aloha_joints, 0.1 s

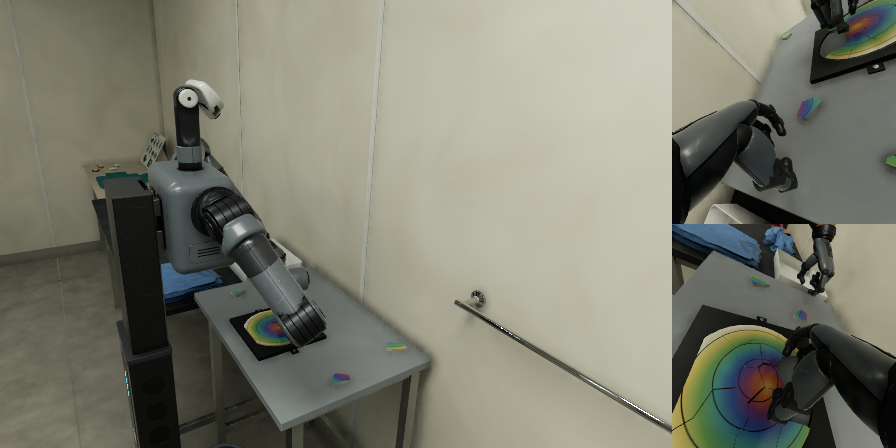R joints 19 50 -73 126 28 -46 16, 320 -3 41, -11 2 -99, 41 91 -3, 32, tips 17 13 110, 27 80 111, 6 43 74, -13 41 66. L joints 65 88 -113 118 104 -5 -38, 424 299 48, 1 0 -100, -57 82 -1, 19, tips 17 -22 107, 26 -71 109, 6 -44 75, -13 -40 66. Torso joints 805. Base. Camera -241 -1179 854, 51 79 -34, 85 -53 4
[1.135, 1.536, -1.964, 2.051, 1.820, -0.083, -0.668, 0.20, 0.017, -0.022, 0.107, 0.026, -0.071, 0.109, 0.006, -0.044, 0.075, -0.013, -0.040, 0.066, 0.329, 0.869, -1.269, 2.193, 0.492, -0.800, 0.283, 0.33, 0.017, 0.013, 0.110, 0.027, 0.080, 0.111, 0.006, 0.043, 0.074, -0.013, 0.041, 0.066, 0.805, 0.000, 0.000, 0.000]

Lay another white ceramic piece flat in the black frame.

[1.123, 1.538, -1.948, 2.049, 1.831, -0.088, -0.681, 0.20, 0.017, -0.022, 0.107, 0.026, -0.071, 0.109, 0.006, -0.043, 0.075, -0.013, -0.040, 0.066, 0.029, 0.958, -1.090, 2.255, 0.168, -0.795, 0.579, 0.34, 0.016, 0.013, 0.110, 0.027, 0.079, 0.111, 0.006, 0.044, 0.074, -0.013, 0.041, 0.066, 0.805, 0.000, 0.000, 0.000]
